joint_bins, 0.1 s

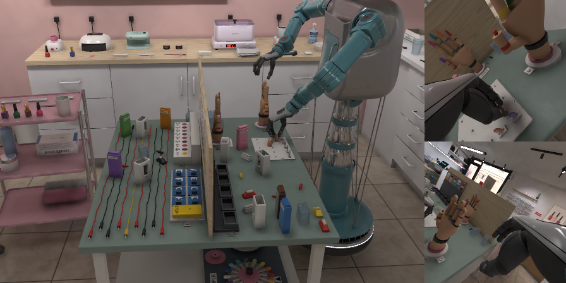R joints 50 75 -90 129 -23 -25 101, 385 -196 207, 28 36 -89, 84 36 41, 58, tips 15 10 124, 21 83 125, 4 83 125. L joints 62 39 -117 109 3 -62 105, 372 160 39, -1 0 -100, -100 9 1, 6, tips 15 -35 124, 22 -54 125, 4 -58 125. Torso joints 416. Base. Camera 765 1960 921, -5 -89 -45, -100 5 0

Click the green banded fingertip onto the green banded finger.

127 128 128 127 127 128 129 155 128 128 128 128 128 128 128 128 128 132 129 128 134 132 124 126 0 128 128 128 128 128 128 128 128 128 129 128 128 128
